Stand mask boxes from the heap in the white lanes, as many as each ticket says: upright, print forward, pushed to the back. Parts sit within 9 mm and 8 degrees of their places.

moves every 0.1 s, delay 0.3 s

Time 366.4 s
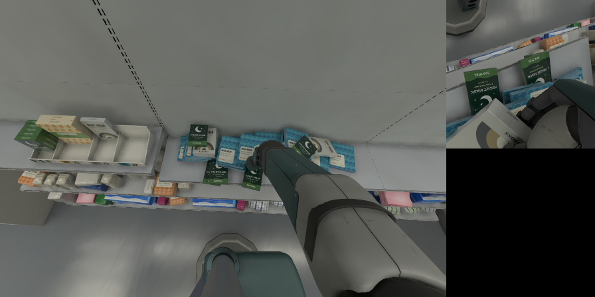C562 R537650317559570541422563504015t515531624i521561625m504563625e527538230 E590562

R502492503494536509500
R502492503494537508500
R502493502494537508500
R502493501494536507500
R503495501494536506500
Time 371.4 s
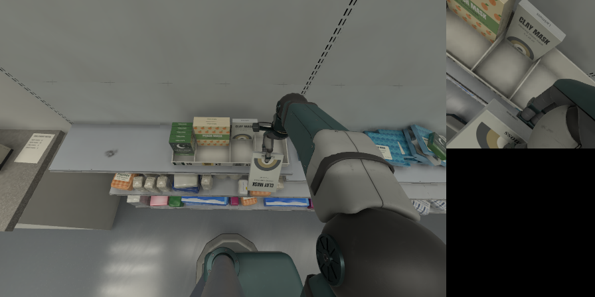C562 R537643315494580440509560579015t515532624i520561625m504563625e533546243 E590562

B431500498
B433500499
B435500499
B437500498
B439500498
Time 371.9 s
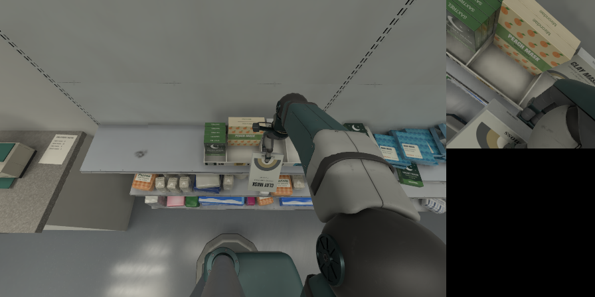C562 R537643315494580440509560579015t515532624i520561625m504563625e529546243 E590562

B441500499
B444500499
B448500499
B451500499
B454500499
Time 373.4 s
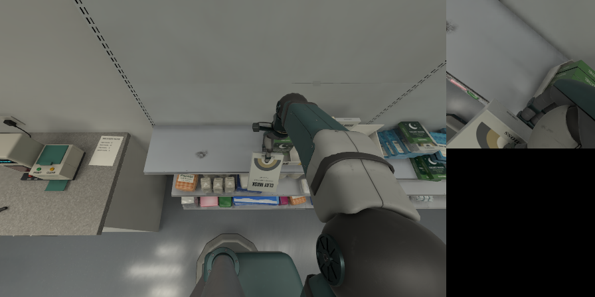C562 R537643315494580440509560579015t515532624i520561625m504563625e532546243 E590562

B496500500
hold
hold
hold
hold
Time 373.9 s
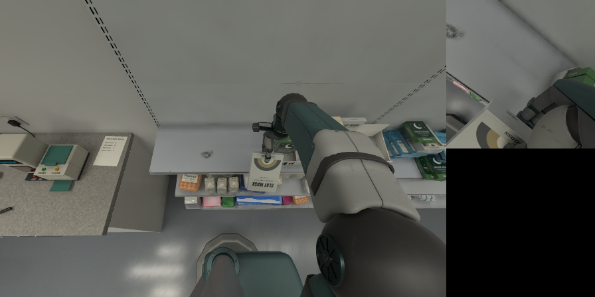C562 R537643315494580440509560579015t515532624i520561625m504563625e533546243 E590562

R493510508500498500500t502522492i500487496
R485521517500496500500t502520493i500488496m500494497
R479530524501495500500t502518493i500489496
R476535528501494500500t502517494i500490497m500494498
R475539529501494500500t502516494m500495498
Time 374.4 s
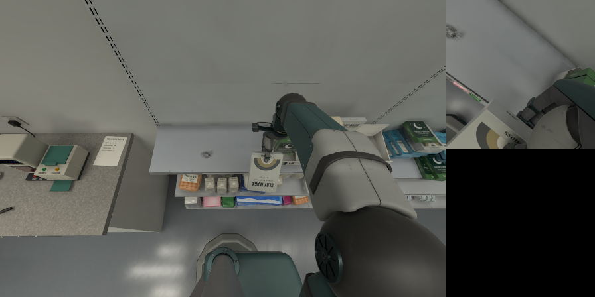C562 R536645317494580440508560580015t515532624i521561625m504563625e532548245 E590562

R478541529501496500500t502516495i499491497
R486543529501498500500
R494543529501499500500t501515495i499491497
R499539526
R500534521
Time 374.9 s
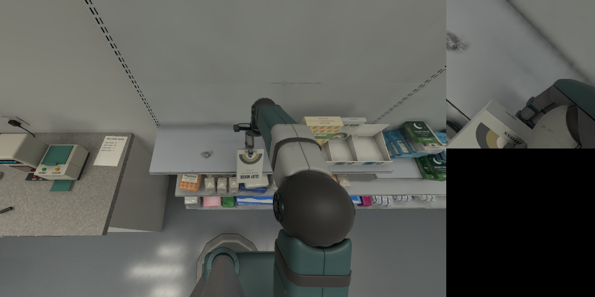C562 R524664331500580440500560580016t515531624i521561625m504563624e527565260 E590562

R500528515t500514496
R500523509t501514496
R500514504
R501507502
hold
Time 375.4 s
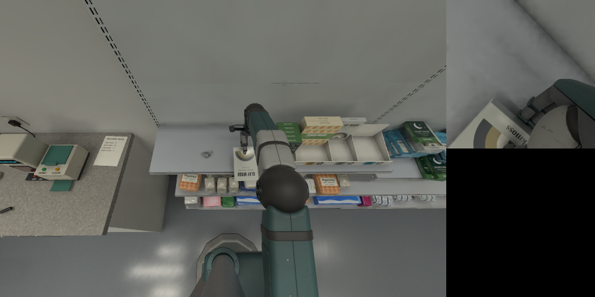C562 R523684344501580440499560580020t515530624i521565626m504565625e527591271 E590562

hold
R500503502t501512497i500490497m500495498
R500503505t500504499i500497499m500498499
R500504508t500499500i500501500m500501500
R501504511t500498500i500503500m500503500
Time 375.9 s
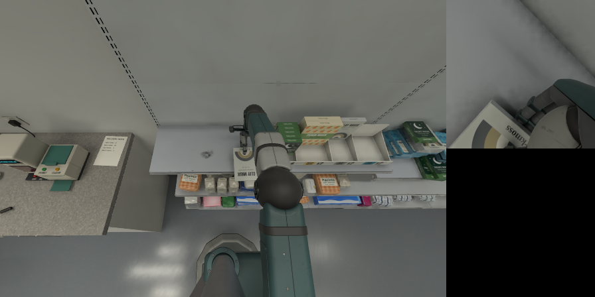C562 R523686345501579439499561579022t515529624i521565626m504565626e527593272 E590562

R501501513t500497500i500504500m500505500
R500499512t501496500i500507499m500505499
R500493509t501496500i499505499
R500485504t501499500i500501499m500501499
R500475498501498500500
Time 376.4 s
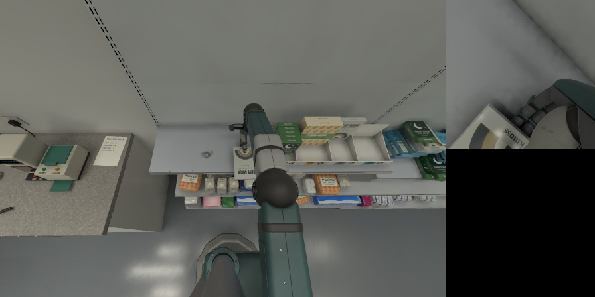C562 R523688350501580441499559580032t514523624i521570626m504571626e527601273 E590562

R499469491502494500500i500498500
R499471478503482499500
R498478466505470499500
R498484461506463498500
R499489459506462497500
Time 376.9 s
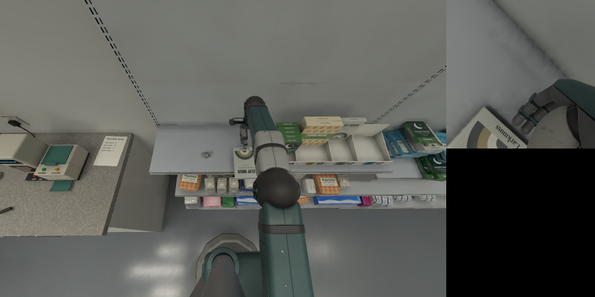C562 R523678350503582442496558581036t515522624i521572625m504572625e526593272 E590562

R499493462505462496500
R499496466505462495500
R499500471506462494500
R499503475506462493500
R500505477506462493500
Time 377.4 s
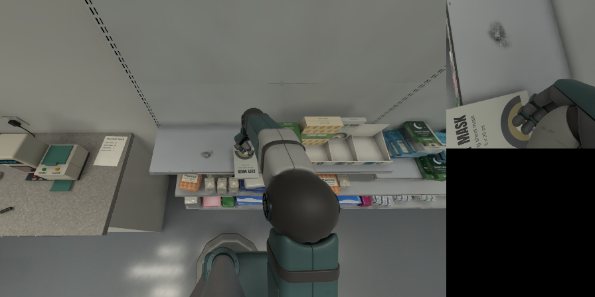C562 R523670330542586470443550565035t515522624i521572625m504572625e524559255 E590562

R500506478506463492500
R501506478507463491500
R502506478507463490500
R502506478507463489500
R502507478507463488500
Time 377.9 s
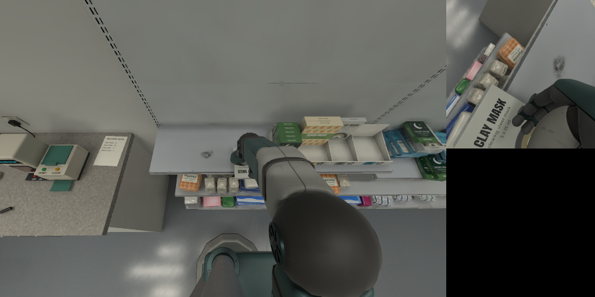C562 R524672319558579518419555521035t515522624i521572625m504572625e522549245 E590562

R503509479508464487500
R504512480508465486500
R505518481508465485500
R505522483508466484500
R505525485508467483500
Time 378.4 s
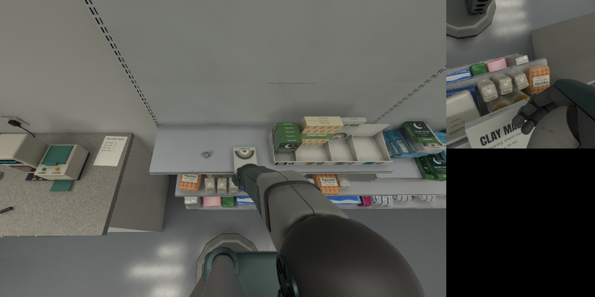C562 R524675310547563562431570481035t515522624i521572625m504572625e522545241 E590562

R505526487507470483500
R505526493506477486500
R504524500504484490500
R502514502502492495500
hold
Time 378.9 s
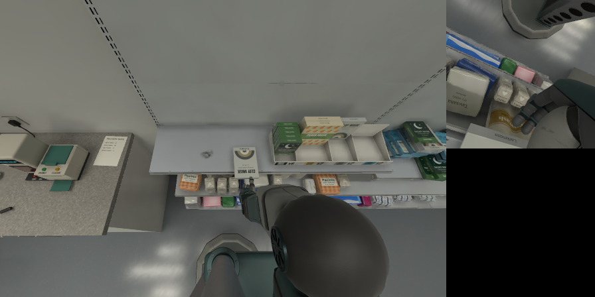C562 R525686302514542590475589462035t515522624i521572625m504572625e523551248 E590562

R500500499
R500500499500500500500
R500500502
R500500510
R500499518
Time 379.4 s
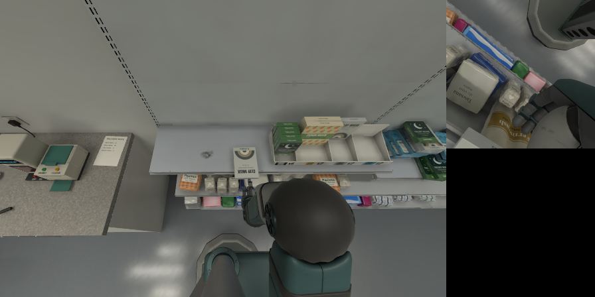C562 R526692302505538593489592463035t515522624i521572625m504572625e523558254 E590562

R500499521
R500499521501500500500
R499499520
R499499517
R500500510
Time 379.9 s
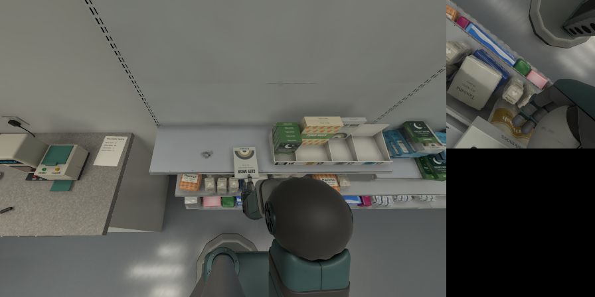C562 R526692309505538593489592463035t515522624i521572625m504572625e523559255 E590562

R500500503
hold
hold
Rt500504500i500495500m500496500
hold
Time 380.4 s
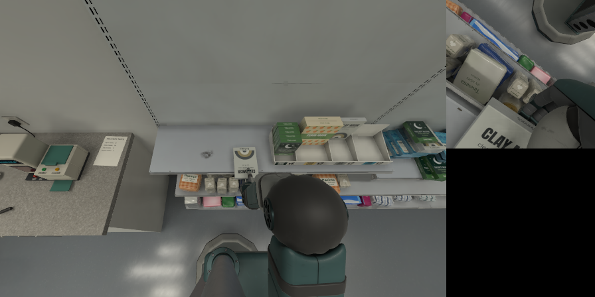C562 R525692316505537593489593464035t515522624i521572625m504572625e523560256 E590562

Rt500504500i500495500m500496500
Rt500503500i500495500m500496500
Rt500503500i500495500m500501500
Rt500503500i500499500
Rt500503500i500501499
Rt500503500
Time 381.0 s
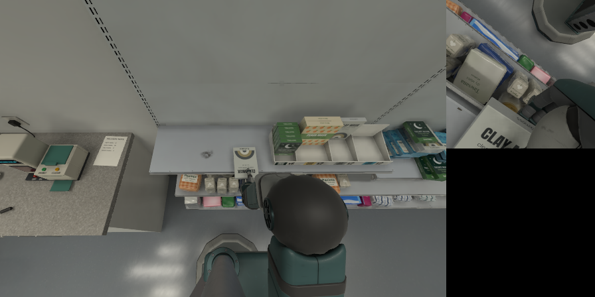C562 R525692316505537593489593464025t515527624i521565626m504567625e523560256 E590562

Rt500503500
Rt500501500i500498500m500499500
Rt500509497i500492498m501496499
Rt501518494i499486496m501493498
R500497499498500500500t502522492i499484495m500492498
R500483498492502501500
R500468497485506503500t503521492i499484495m500493498
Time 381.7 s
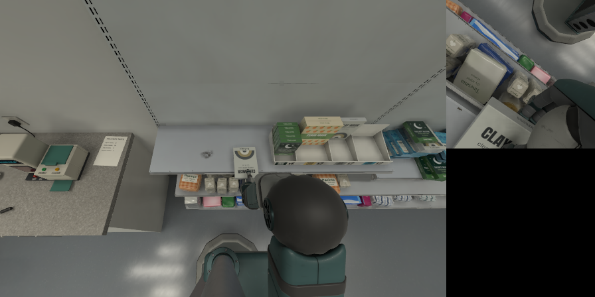C562 R525692316505537593489593464021t516532624i521566625m504569625e523560256 E590562

R499465498483517507500t503522492i499483495
R497469501484527510500i500484495
R496474505485533510500
R496477507486536509500
R497478507487538508500
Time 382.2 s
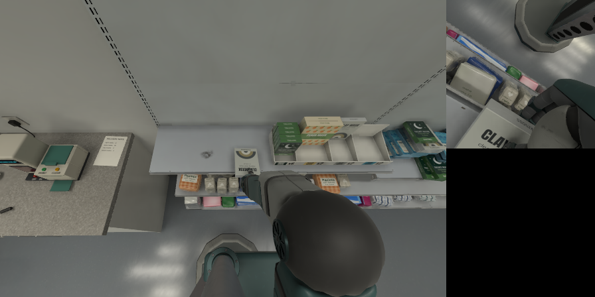C562 R526682315513553584479584450017t515533623i520563625m504566625e523550248 E590562

R497478506489538506500
R497479506493538505500
R498480507496538504500
R499480507498538504500
R500480506500539504500
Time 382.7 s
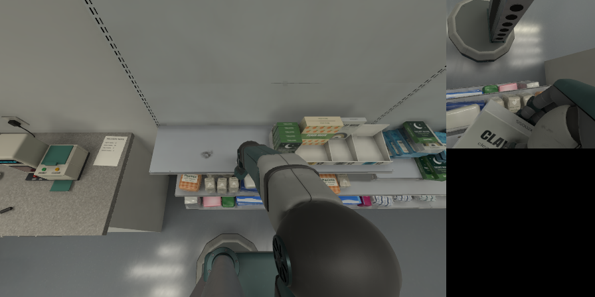C562 R525669316550576542432564465016t515534624i522563625m504566625e522548245 E590562

R500480506501539504500t505522491
R501480506500539504500
R501480506501539504500
R502481505504538505500
R502481504509537506500
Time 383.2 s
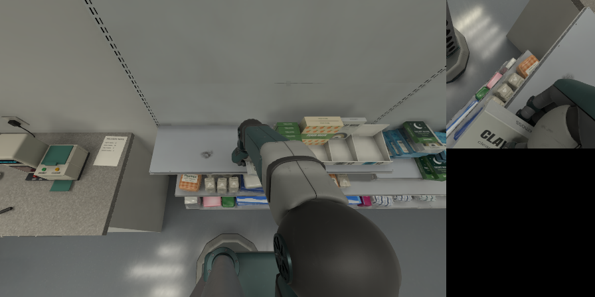C562 R525659318559580503420558514016t515534624i522563625m504566625e523548245 E590562

R503481502513536507500
R503481501517534508500
R503482500519532510500
R503482500520531512500
R503482499521530514500
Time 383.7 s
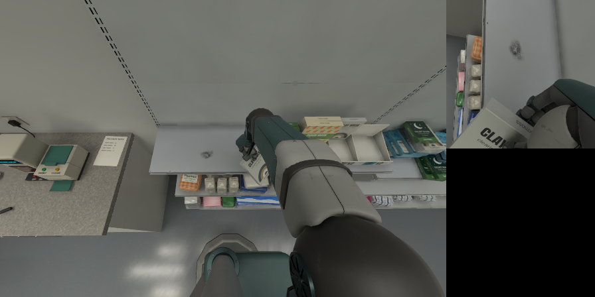C562 R525649320541588475445545570016t516534624i522563625m504566625e525544239 E590562

R503484499520527515500
R503486499517523514500
R503491499510513509500
R502497500503504503500
hold
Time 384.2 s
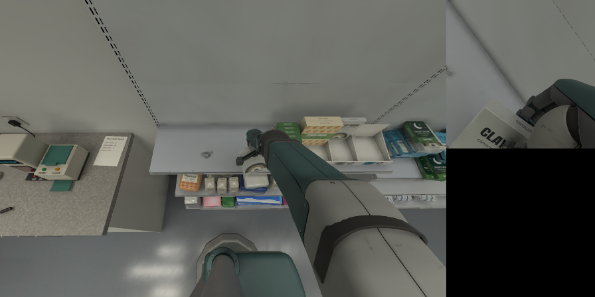C562 R525641321508600496490505599016t516534624i522563625m504565625e527534224 E590562

R500500500500500500500
hold
hold
hold
hold
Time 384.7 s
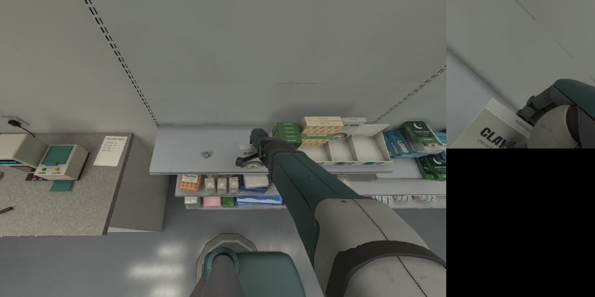C562 R525638321500600505502495600016t516534624i522563625m504565625e527533220 E590562

R501500500
R501500500
hold
hold
B502500499
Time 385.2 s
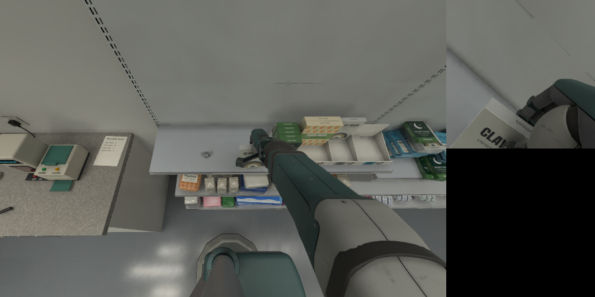C562 R526639321500600505502495600016t516534624i522563625m504565625e527533220 E590562

B508500499
B516500500
B525500500
B533500500
B541500500
B548500500
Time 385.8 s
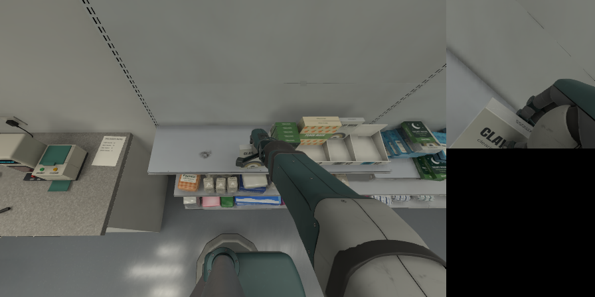C562 R526639321500600505502495600016t516534624i522563625m504565625e530533220 E590562

B554500500
B559500500
B563500500
B566500500
B569500500
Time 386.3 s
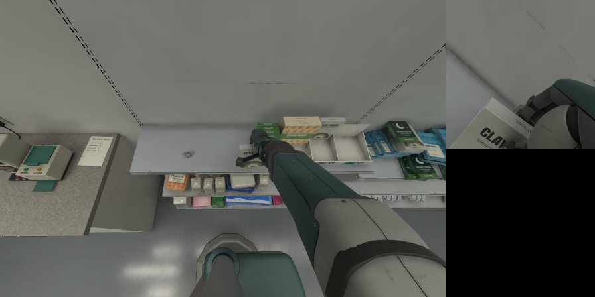C562 R526639321500600505502495600016t516534624i522563625m504565625e528533220 E590562

B570500500
B571500500
B569500500
B567500500
B564500500
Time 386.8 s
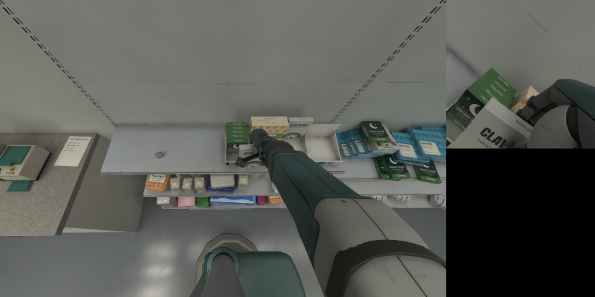C562 R526639321500600505502495600016t516534624i522563625m504565625e528533220 E590562

B560500500
B555500500
B548500500
B542500500
B534500500
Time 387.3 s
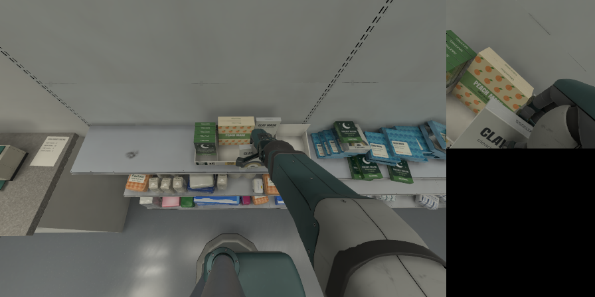C562 R525639321500600505502495600016t516534624i522563625m504565625e530533220 E590562

B527500500
B519500500
B510500500
hold
hold
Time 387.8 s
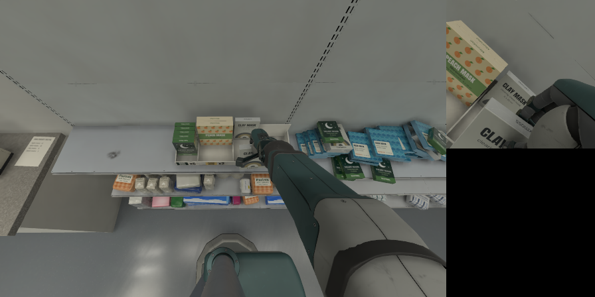C562 R525639321500600505502495600016t516534624i522563625m504565625e528533220 E590562

hold
hold
hold
R497502513506501501500
R493504527511502503500
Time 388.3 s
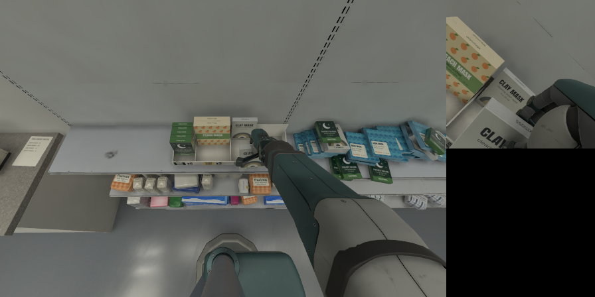C562 R526639321500600505502495600016t516534624i522563625m504565625e528533220 E590562

R491506534514502504500
R492506536515503504500
R496506536513505506500
R500506535509506508500
R504506531505507508500
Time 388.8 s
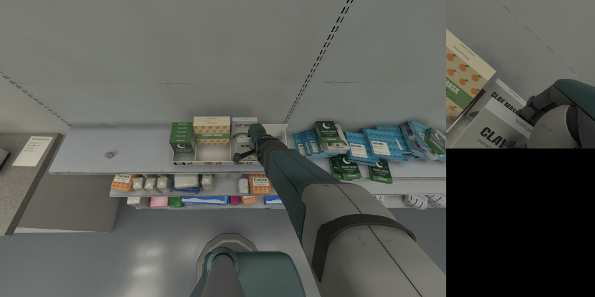C562 R523641333496598521505479598016t516534624i522563625m504565625e527537229 E590562

R506504525502507508500
R504501514t502521492i498484494
hold
R500498499501500500500
hold
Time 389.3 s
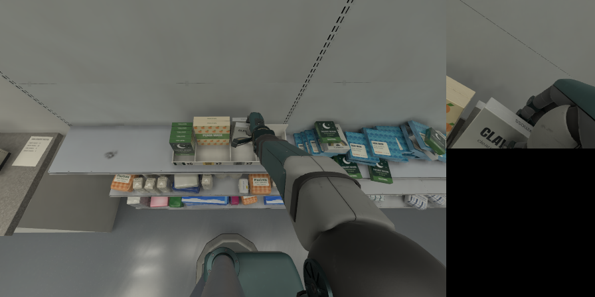C562 R523644350487594532520471594016t516534624i522563625m504565625e527544240 E590562

hold
R499500500502501502500
R498501499504502503500
R499508499
R500514501
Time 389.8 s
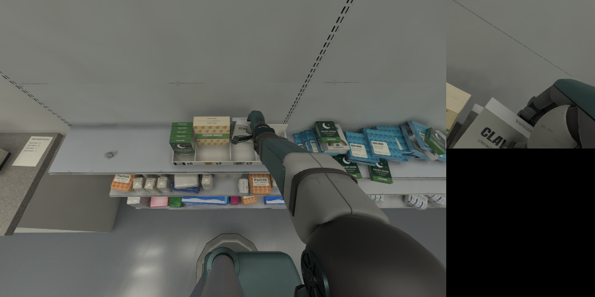C562 R523644350486594533520470593016t516534624i520563625m504565624e528544240 E590562

R504512501500501500500
R507507501
R504507501500500499500
R498510502500498497500
R492514506499495494500
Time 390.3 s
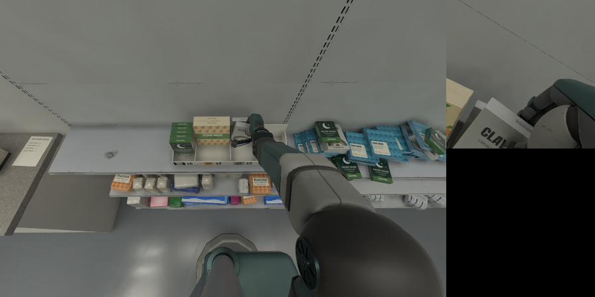C562 R523648351485592536523468592016t516534624i520563625m504565624e528547243 E590562

R489517510499493493500
R491516510500494494500
R494513508500496496500
R497507504500498498500
hold
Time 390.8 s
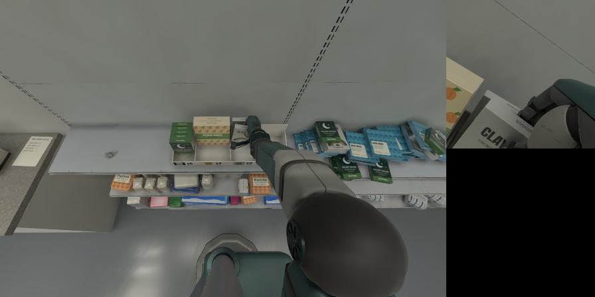C562 R521656354490593534513467594016t516534624i520563625m504565624e527553250 E590562

hold
hold
R500501500t501511496i500492497m500498499
Rt501500500i500499500m500500501
Rt500498500i500502500m500502500
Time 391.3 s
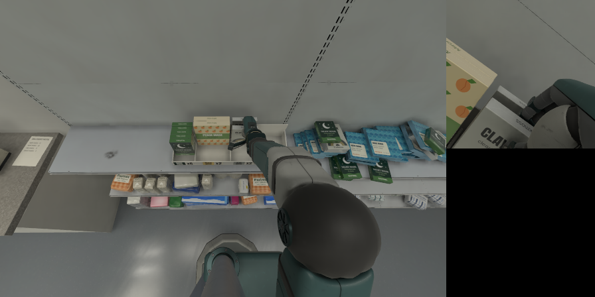C562 R520658356492594534510467594016t516534624i520563625m504565624e526554251 E590562

Ri500502500m500502500
R500497500501499498500
R500488499503497495500
R500483499509497495500m500502500
R500484499517499498500
R500489499517500500500m500499500
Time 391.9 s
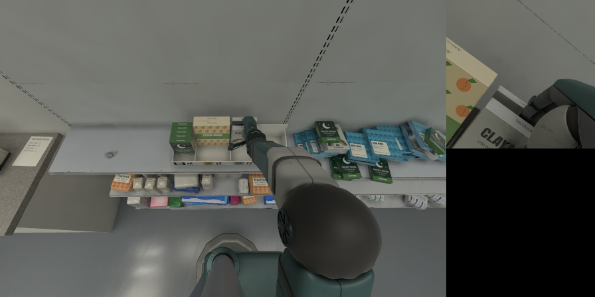C562 R520658356492594534509466594021t516531624i520566625m504566625e526554251 E590562

R500496501509500500500t500498500i500499500m500497500
R500500505t500497500m500498500
R500500508
R501497501i501500500
R502492486499500500500t500499501m500501501
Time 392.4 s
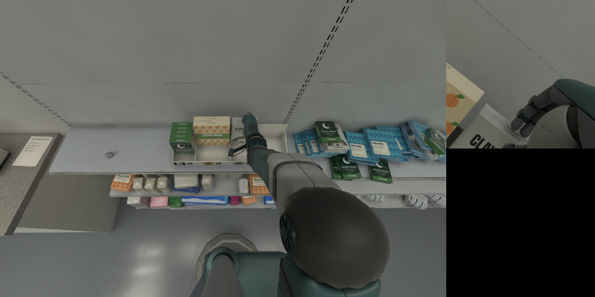C562 R521651356495584553505447585021t516531624i520566625m504566625e526553250 E590562

R504487470496500499500
R507483459491501499500i500501500
R511481452486501499500
R513481448483501498500
R514481446482501498500
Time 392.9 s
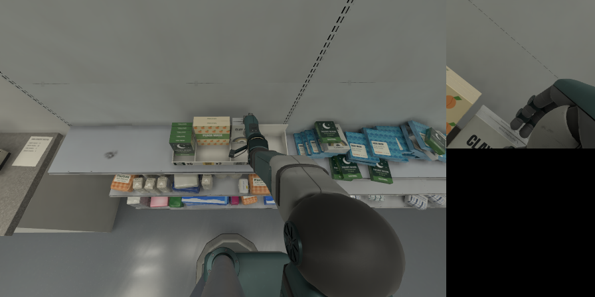C562 R522647350496587550504450587024t515528624i521566625m504567626e527545241 E590562

R515481447482502499500
R514482451483502499500
R512485457485502499500
R509490470489501500500
R504495486
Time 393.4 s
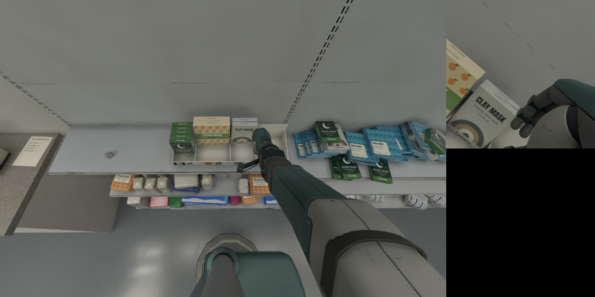C562 R529638321500597523506477597024t515528625i521566625m504567626e528531215 E590562

R501499497498500500500
R501500501
hold
B503500501
B513500505
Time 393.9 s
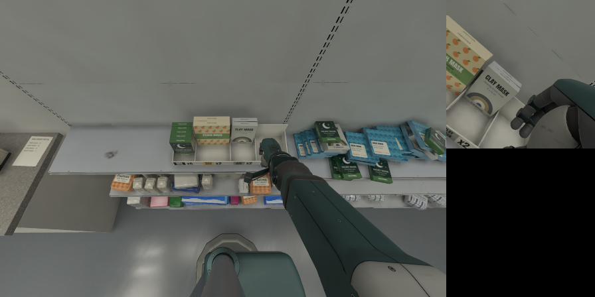C562 R532634310500599511508489599024t515528625i521566625m504567626e528529208 E590562

B528500509
B541501514
B551501517
B557501518
B559501519
